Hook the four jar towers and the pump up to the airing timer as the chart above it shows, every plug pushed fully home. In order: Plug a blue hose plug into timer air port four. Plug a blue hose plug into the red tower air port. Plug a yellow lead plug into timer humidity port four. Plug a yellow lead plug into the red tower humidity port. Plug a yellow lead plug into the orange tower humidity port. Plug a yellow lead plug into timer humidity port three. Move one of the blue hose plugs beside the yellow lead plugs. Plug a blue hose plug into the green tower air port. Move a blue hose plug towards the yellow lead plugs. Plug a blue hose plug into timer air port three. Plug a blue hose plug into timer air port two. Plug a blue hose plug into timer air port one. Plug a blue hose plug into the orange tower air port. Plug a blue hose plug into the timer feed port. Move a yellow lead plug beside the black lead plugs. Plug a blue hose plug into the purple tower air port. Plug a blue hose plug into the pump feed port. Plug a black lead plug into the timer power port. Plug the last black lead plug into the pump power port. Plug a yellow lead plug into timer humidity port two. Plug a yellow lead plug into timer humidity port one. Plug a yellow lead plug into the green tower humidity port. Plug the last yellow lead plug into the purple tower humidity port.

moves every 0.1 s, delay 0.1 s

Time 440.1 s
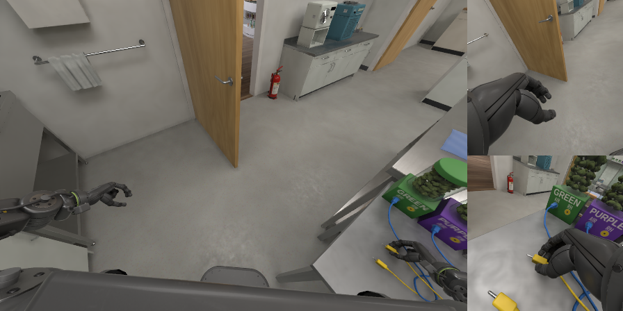C551 R645661278472593525566500575013t513526605i520551606m505552605r492534556l482533550e631549245 L407629313538593501501500400021t512478605i520444606m505444605r492466556l482467550e375536242 E504550

Rt501507498i499495498m500497499r500500499
R499502499t502519493i498491496m499493497r500500498l500500498
Rt504530486i498488494m499490494r500500497
Rt504530486i498486494m499489494
Rm499488494r500500498l501500498
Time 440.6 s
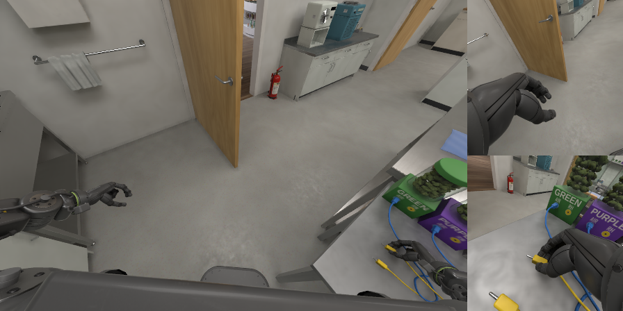C551 R645661279472593525566500575009t513528604i520549605m505549605r492534554l482533549e632549243 L408629313538593501501500400021t512478605i520444606m505444605r492466556l482467550e375536241 E504550

Ri496485494r500500498
Rr500500498l500500498
Rr500500498l500500498
R501492498e499492504
R502479497i497484493r500500498l500500498e497478512
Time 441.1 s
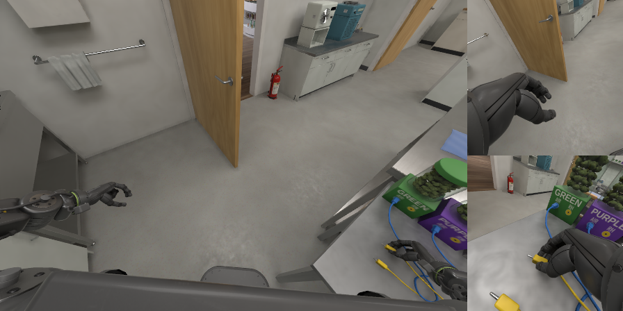C551 R645661279472593525566500575008t513528604i520549606m504549604r492534551l482533546e632549243 L408630313538593501501500400021t512478605i520444606m505444605r492466556l482467550e375535241 E504550

R508459494500504500500t503527487r500500498e493462523
R516442489500509500500t502521492i499487495m501491497l500501498e487448531
R528438481500520500500t502523490i500486494m501491496r500501499
R538443474500531500500t503526488i499484493m501489495
R542460471500540500500t503528487m500487493r500501499l500501499
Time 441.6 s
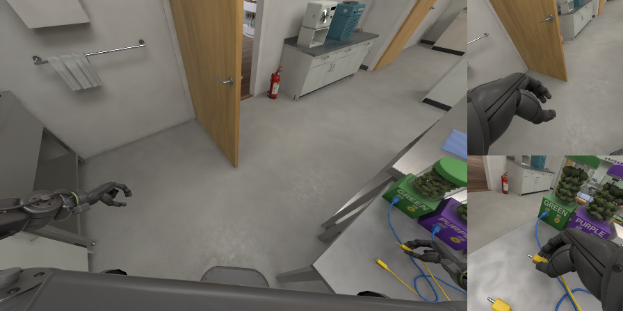C551 R649646276474593527572500569009t512528604i519549606m504549605r492534548l482534543e628535251 L407629313537593501501500400021t512478605i520444606m505444605r492466556l482467550e375535241 E504550

R543478470500545500500
R542493471500548500500r499501499
R541501472500549499500m499488494
R540503472500550499500e500504506
R539504473499550499500e499506511
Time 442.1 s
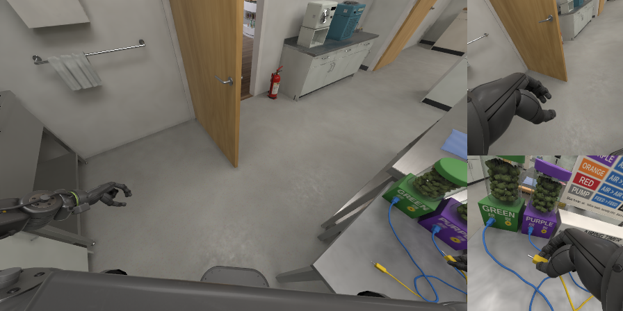C551 R666637265492593537598501518008t512528604i517549606m505549605r491535547l482535542e626528255 L407629313538593501501500400021t512478605i520444606m505444605r492466556l482467550e375535241 E504550

R538504473499550499500
R538504474499550500500
R538505475500550499500
R539506476500550499500
R539518481500545499500
